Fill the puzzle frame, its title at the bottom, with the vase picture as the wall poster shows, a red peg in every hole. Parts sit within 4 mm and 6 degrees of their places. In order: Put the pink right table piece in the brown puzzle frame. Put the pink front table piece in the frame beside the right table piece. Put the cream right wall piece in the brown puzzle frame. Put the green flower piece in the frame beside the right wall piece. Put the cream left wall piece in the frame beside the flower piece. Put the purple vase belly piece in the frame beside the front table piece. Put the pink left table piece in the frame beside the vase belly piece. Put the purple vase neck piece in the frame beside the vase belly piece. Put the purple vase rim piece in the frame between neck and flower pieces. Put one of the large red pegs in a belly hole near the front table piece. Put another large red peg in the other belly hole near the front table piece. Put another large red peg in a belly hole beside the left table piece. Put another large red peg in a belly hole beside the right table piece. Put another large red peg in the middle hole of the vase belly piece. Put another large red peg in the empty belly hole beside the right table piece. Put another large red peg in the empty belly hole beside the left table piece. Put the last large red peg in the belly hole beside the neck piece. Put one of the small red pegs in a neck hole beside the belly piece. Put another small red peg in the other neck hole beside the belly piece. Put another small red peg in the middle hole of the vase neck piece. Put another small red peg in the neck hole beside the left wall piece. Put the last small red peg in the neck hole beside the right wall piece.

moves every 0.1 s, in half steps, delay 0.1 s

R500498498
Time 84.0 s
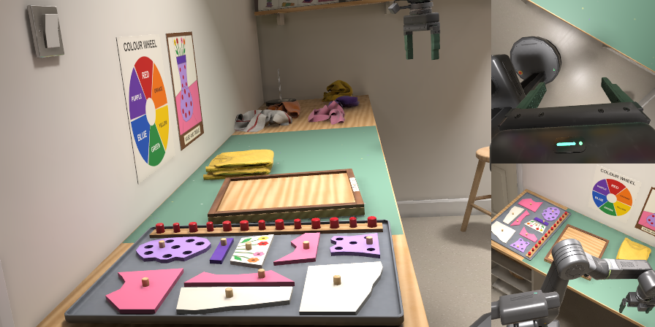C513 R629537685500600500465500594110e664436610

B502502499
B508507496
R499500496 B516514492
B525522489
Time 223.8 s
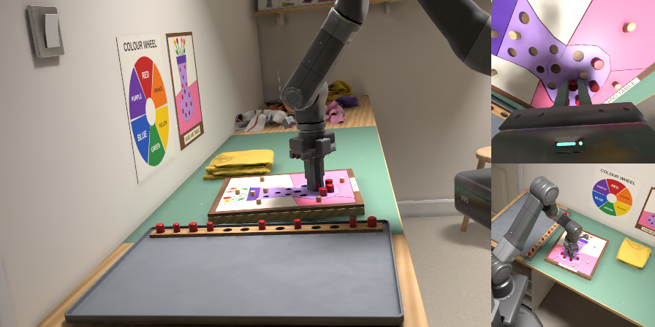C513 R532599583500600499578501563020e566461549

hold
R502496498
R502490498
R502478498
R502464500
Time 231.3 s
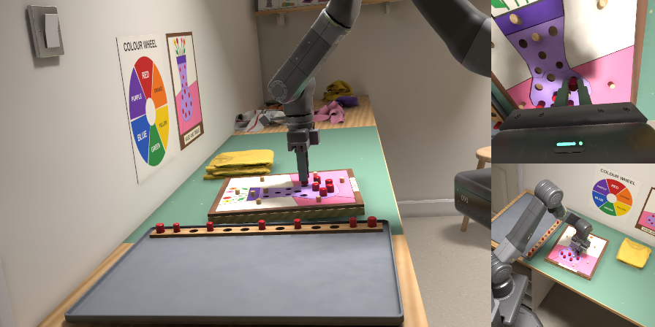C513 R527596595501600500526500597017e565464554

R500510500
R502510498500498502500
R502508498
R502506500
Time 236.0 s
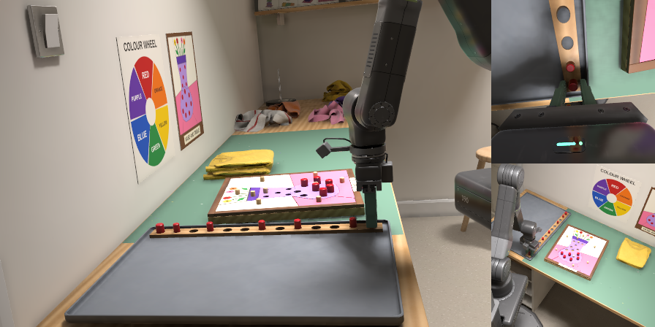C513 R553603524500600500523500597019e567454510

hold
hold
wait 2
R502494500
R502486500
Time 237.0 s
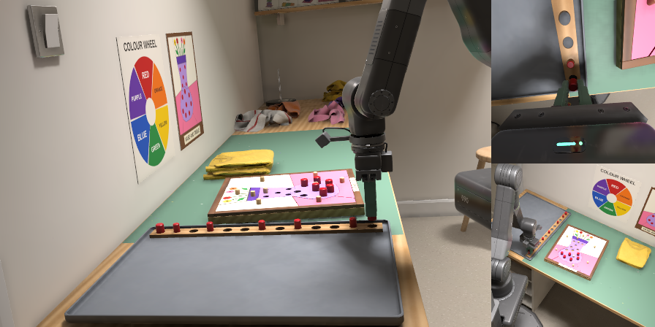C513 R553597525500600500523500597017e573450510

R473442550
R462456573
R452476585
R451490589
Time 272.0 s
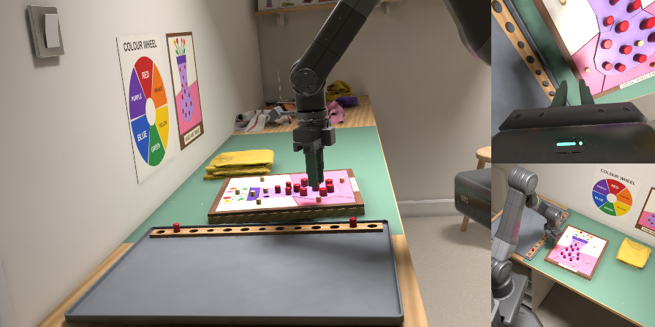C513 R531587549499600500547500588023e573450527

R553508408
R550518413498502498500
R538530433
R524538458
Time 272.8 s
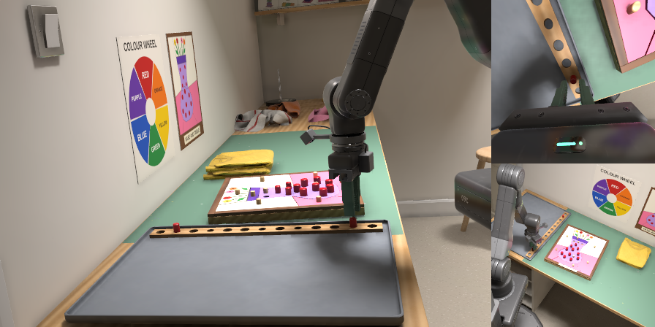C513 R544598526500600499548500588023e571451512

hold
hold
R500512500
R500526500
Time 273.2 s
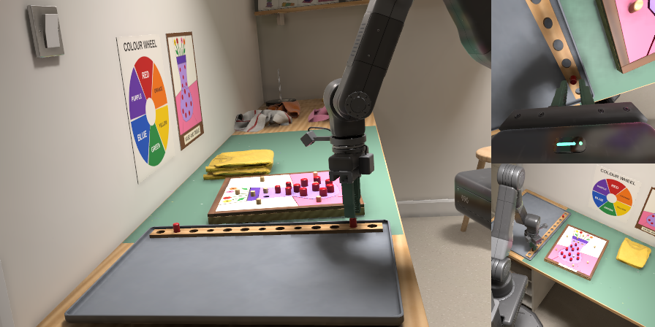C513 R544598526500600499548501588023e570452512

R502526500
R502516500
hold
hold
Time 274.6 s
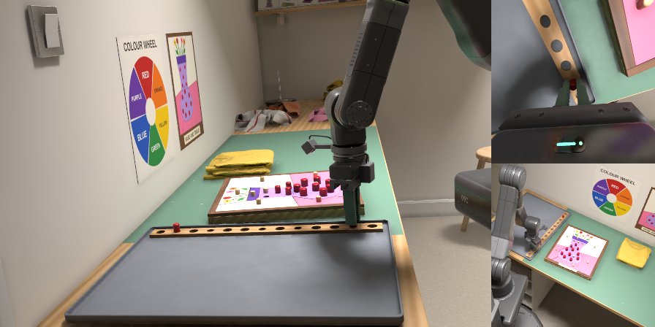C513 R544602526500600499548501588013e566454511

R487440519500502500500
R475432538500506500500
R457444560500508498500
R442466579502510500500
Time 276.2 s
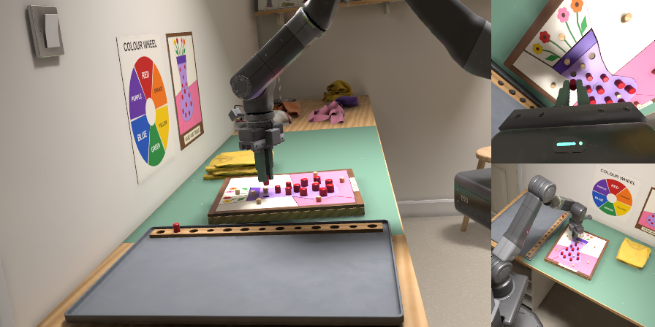C513 R503592580500600499568501574013e557467543

R502516500
hold
R502498498
hold
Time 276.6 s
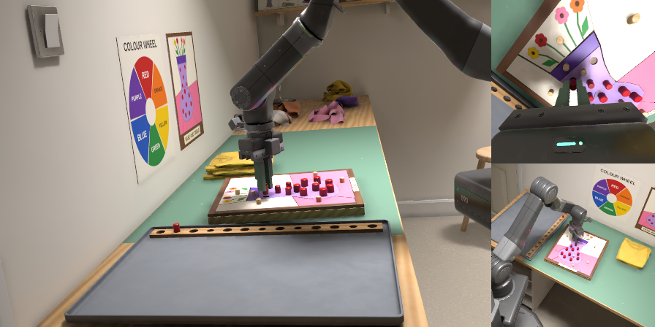C513 R502596581500600499567501574013e555470544

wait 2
R502502498
R502508498
R502512500
R504512499
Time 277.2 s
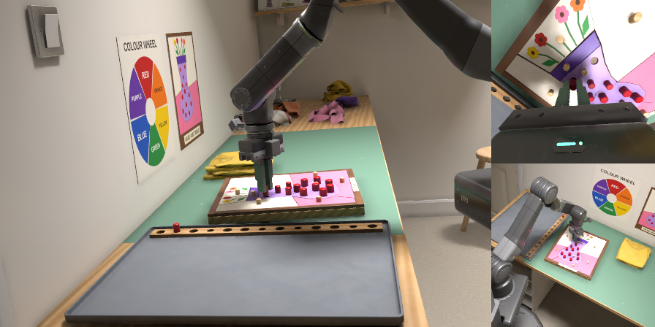C513 R502597580500600499567501574013e554470544

R502508500
R502504498
R502502498
hold
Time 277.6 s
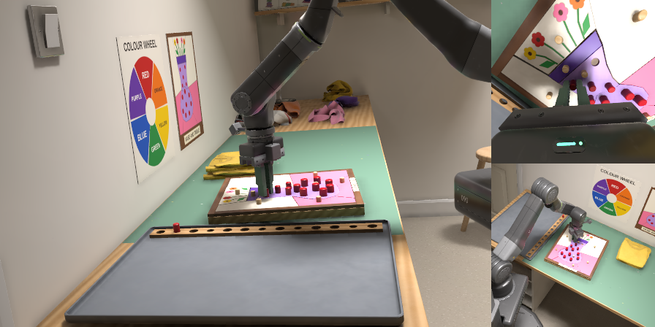C513 R502599581500600499567501574013e553472545

hold
R502498500500500500510
hold
hold
hold
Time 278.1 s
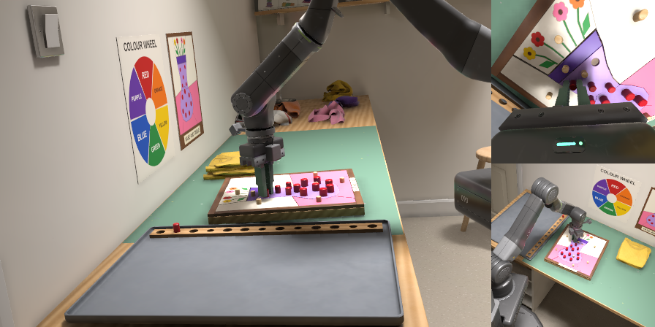C513 R502600581500600499567500574022e553472545

R502496498
R502490498
R502484498
R502470500
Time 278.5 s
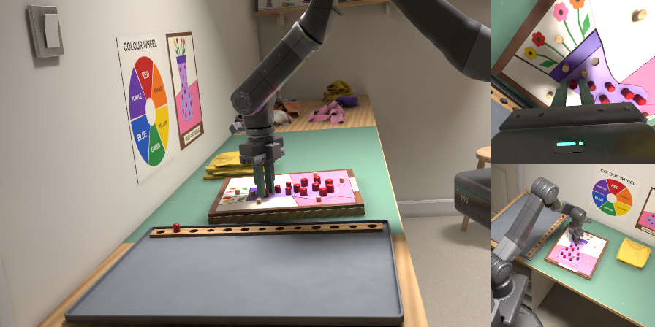C513 R502598580500600499567501574023e553471545

R497458496
R475450478
R447452460
R425472443
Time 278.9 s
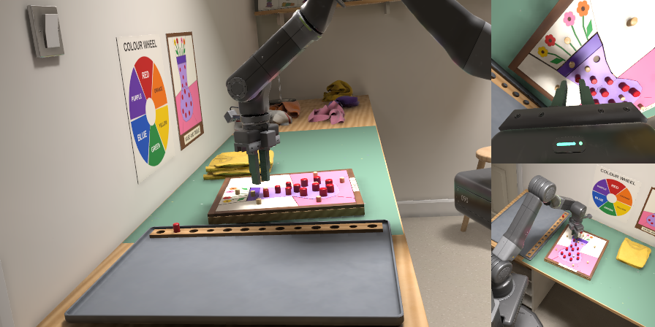C513 R498590578500600499568501574023e556468542

R414490438500502500500
R411498432
R411498432
R409498433
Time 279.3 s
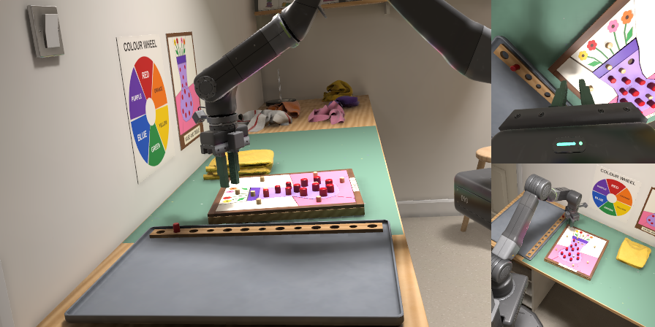C513 R480587564500600500568500573023e549473535

R409500433
R411506434
R416514437
R435528452
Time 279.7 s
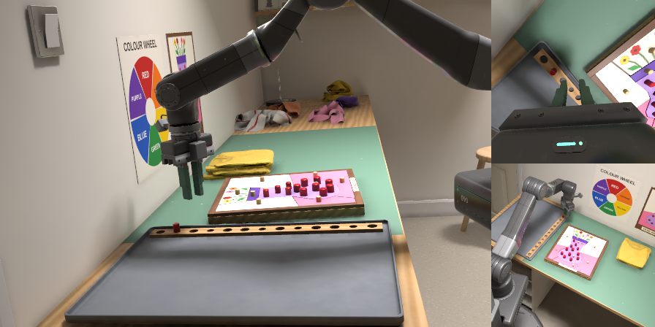C513 R460589550501600500568500573023e540484527

R459538467
R481538485
R495532495
R500518500
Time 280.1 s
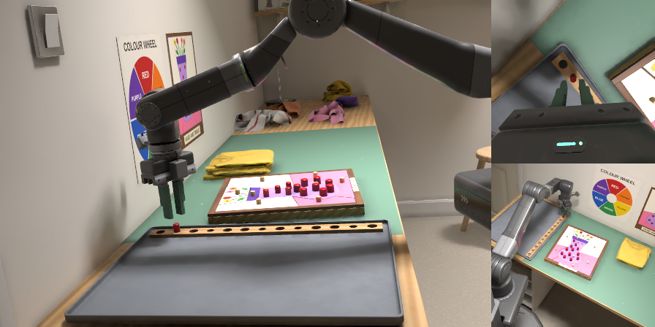C513 R452596544500600500568500573023e533497523

hold
hold
hold
R502512500
R502524500
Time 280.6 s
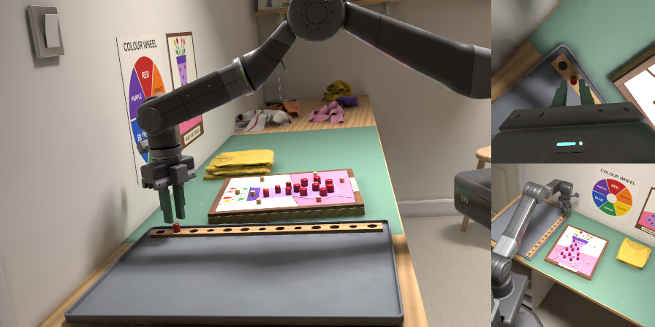C513 R452598544500600499568500573023e532498523

R502524500
R502516500
hold
hold
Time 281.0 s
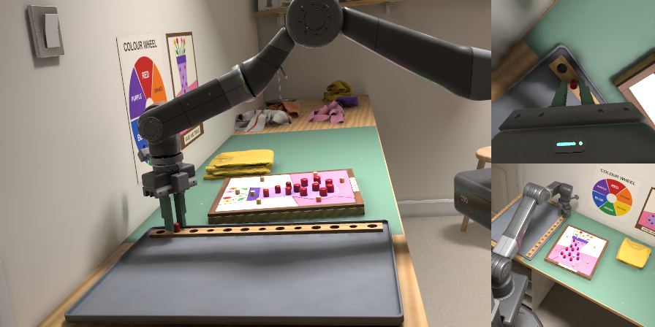C513 R452603544500600499568500573023e531501523

R502498500500500500485
hold
hold
hold
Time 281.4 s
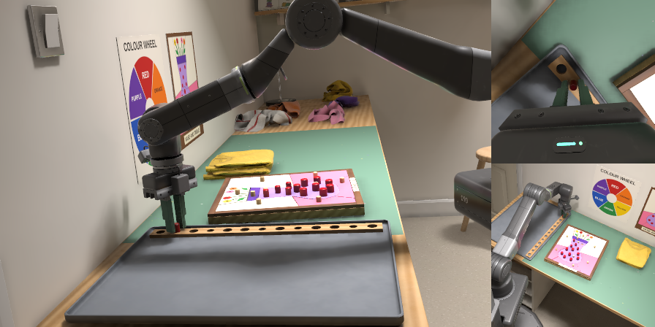C513 R452603544500600499568500573013e531501523

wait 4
R502492498
R502484498
R502472500
R504460501
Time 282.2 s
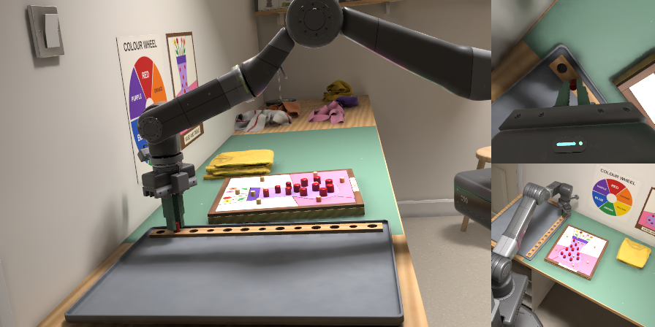C513 R452602544500600499568500573013e532500523

R512444510500502500500
R525434522
R545442542500504500500
R563458559500506500500
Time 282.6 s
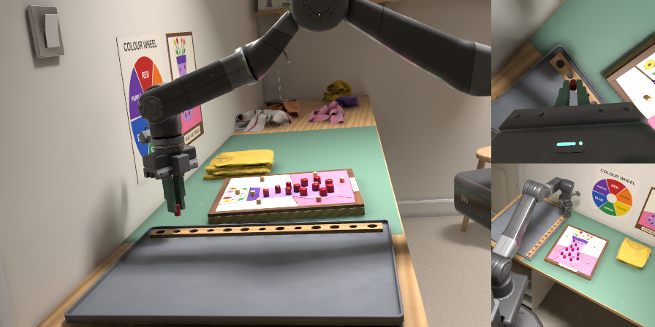C513 R454591546500600499569501573013e535492524

R573476569500506500500
R576488573502506500500
R576496575502508500500
R576498573500508500500
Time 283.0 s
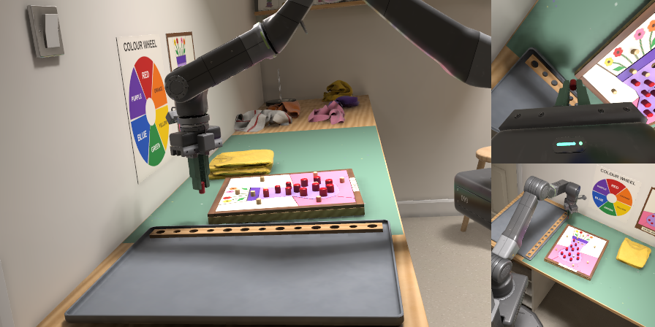C513 R469585561500600499572501569013e544480531

R576498573500508498500
R576498573502506498500
R576498575502506500500
R576500573500508500500
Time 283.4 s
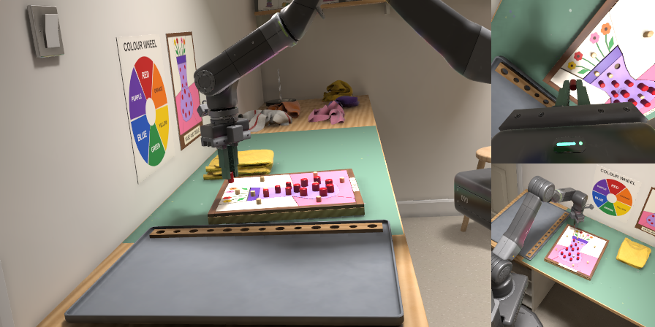C513 R484585577500600500576500565013e551473540

R573506571500508500500
R568518564500506500500
R547530542
R522540520502502500500
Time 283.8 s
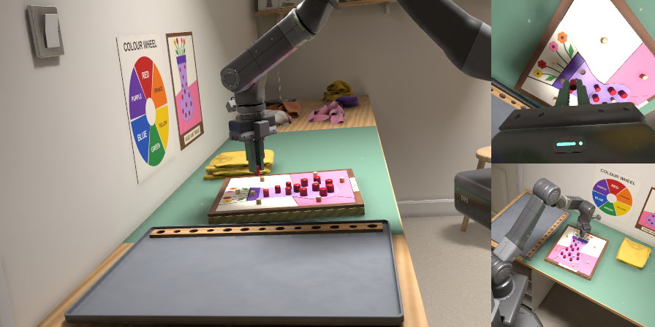C513 R500587592500600499579501561013e557470549

R507540505
R504530499
R502514500
hold
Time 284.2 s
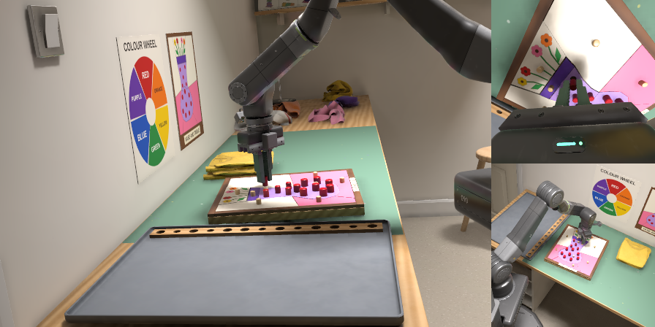C513 R502595595500600500579500561013e555473552

hold
hold
R502502498
R502508498
R502512498
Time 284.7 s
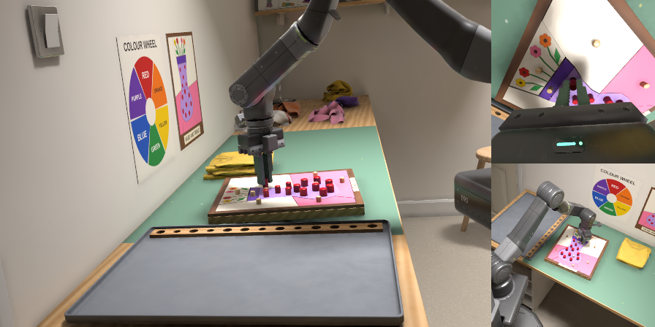C513 R502596595500600500579500561013e555474553

R502510500
R502508498
R502504498
hold
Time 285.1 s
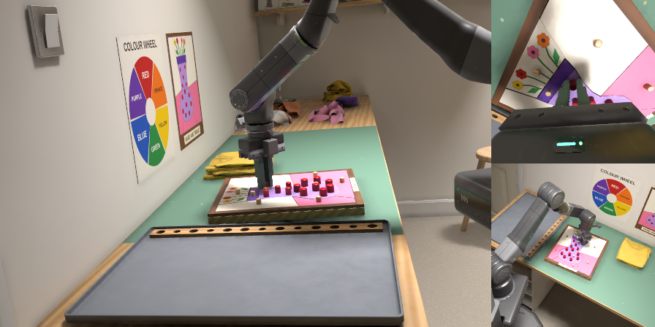C513 R502599595500600500579500561013e554475553

R502500500
hold
hold
R502498498500500500510
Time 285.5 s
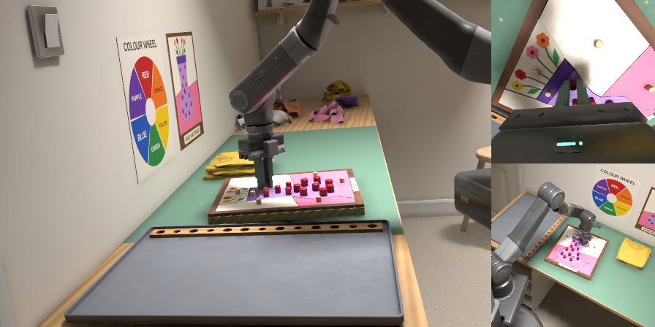C513 R502599595500600500579500561013e553475553

hold
hold
hold
R502496500
R502482500
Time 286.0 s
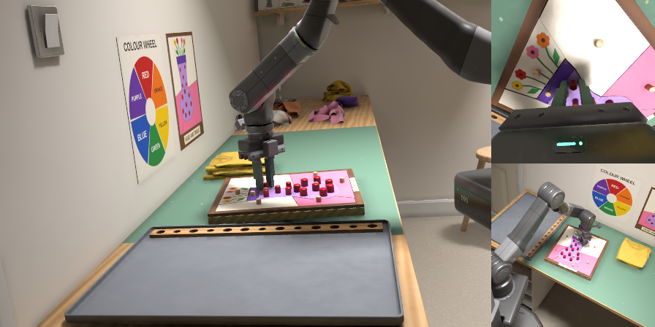C513 R502599595500600500579500561023e553476553

R502466500
R505444497
R513426491500500500540
R531416480500500500540
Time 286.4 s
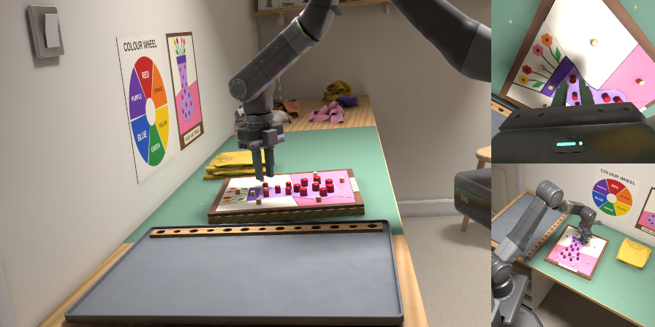C513 R503591595500600500579500561023e556472552

R553416467500500500540
R569424458500500500540
R578434452500500500540
R581442447500500500540
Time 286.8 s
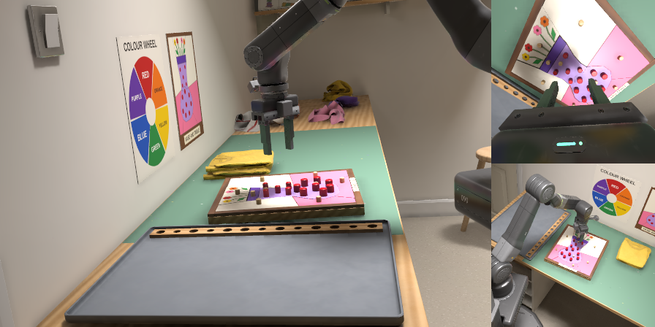C513 R515574588500600500579500561070e569457545

R583444447500500500533
R585446446
R586448448
R576452452
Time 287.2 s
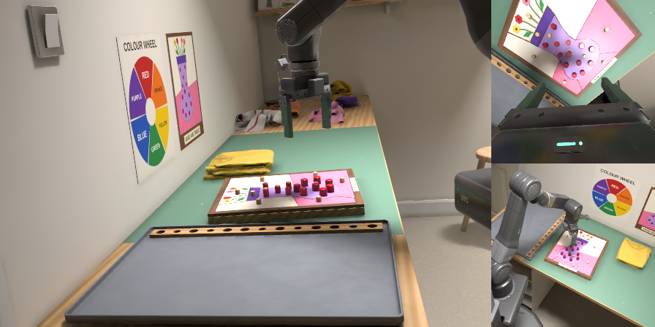C513 R532562577499600500579501561110e586444536

R564460461
R546472473
R527484482
R513492491
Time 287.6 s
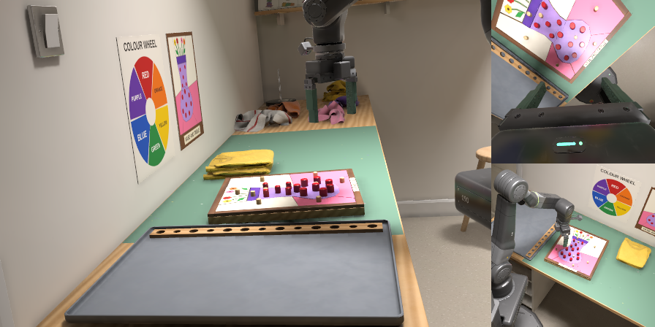C513 R544555570499600500579501561110e602437529

hold
hold
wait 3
R500500498
hold
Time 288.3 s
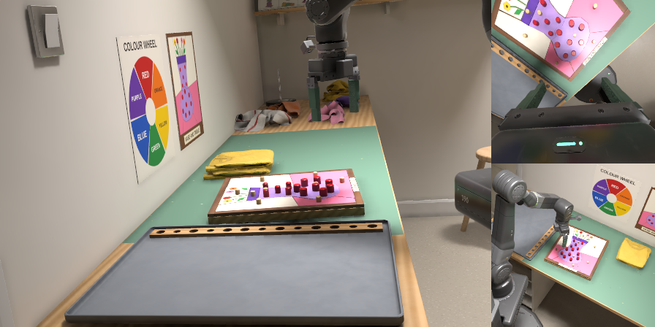C513 R545554569500600500579500561110e603436528

hold
hold
hold
hold
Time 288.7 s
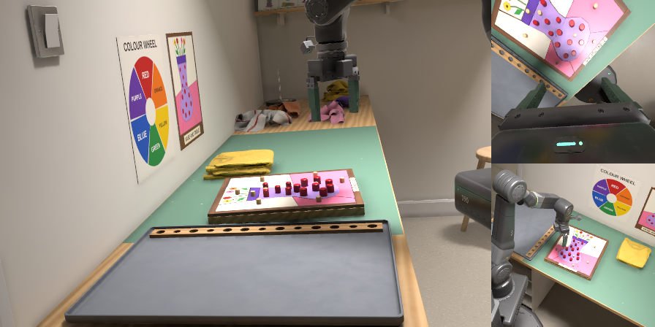C513 R545555569500600500579500561110e603436528

hold
hold
hold
hold
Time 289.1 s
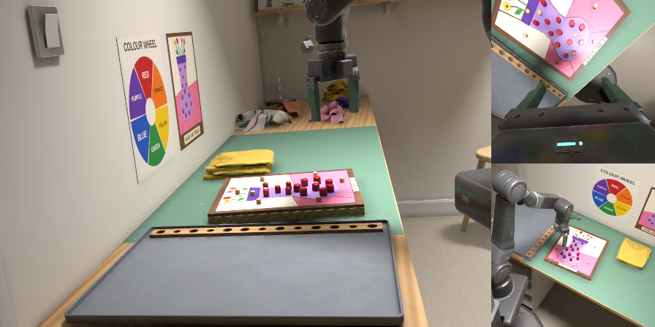C513 R545555569500600500579500561110e603436528

done
